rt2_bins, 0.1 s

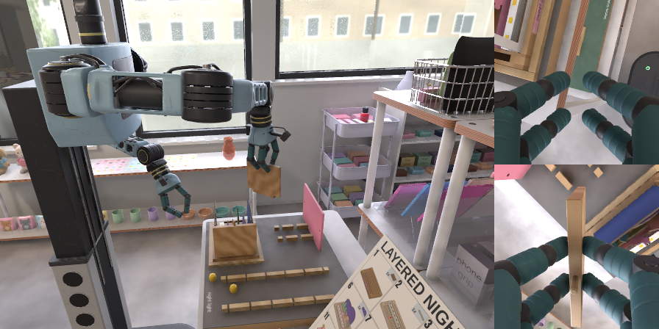R 482 -28 259, 7 9 -99, -68 -72 -11, 3, tips 19 -10 129, 19 10 130, -19 10 130, -19 -10 130. L 215 35 82, 43 -40 -81, -90 -22 -37, 9, tips 19 13 131, 19 -13 131, -19 -13 131, -19 13 131. Base. Camera 352 -891 637, 8 92 -39, 99 -10 -2

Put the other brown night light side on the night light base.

0 116 133 130 127 129 152 255 128 127 129 128 128 128 128 128 128 128 128 128 128 128 128 128 128 128 234 128 128 128 128 128 128 128 128 128 128 128 128 128 128 128
